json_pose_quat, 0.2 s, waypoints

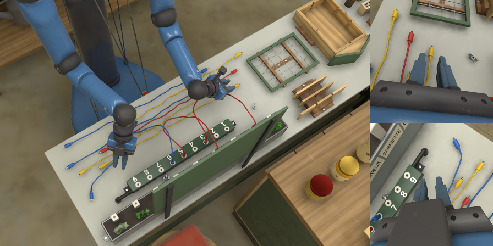R 547 -229 111, 37 -39 -85, -71 -70 2, 20. L 485 319 57, 0 76 -64, 100 0 0, 26. Base. Camera 997 -348 1620, -28 25 -93, 56 83 6
{"right": {"position": [0.547, -0.229, 0.111], "rotation": [0.113, 0.888, -0.367, 0.253], "gripper": 0.020}, "left": {"position": [0.485, 0.319, 0.057], "rotation": [0.298, -0.642, -0.640, -0.299], "gripper": 0.026}, "base": [0.000, 0.000, 0.000]}

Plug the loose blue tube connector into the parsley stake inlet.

{"right": {"position": [0.577, -0.187, 0.122], "rotation": [0.063, 0.941, -0.243, 0.229], "gripper": 0.038}, "left": {"rotation": [0.295, -0.644, -0.640, -0.298]}, "base": [-0.001, 0.000, 0.000]}
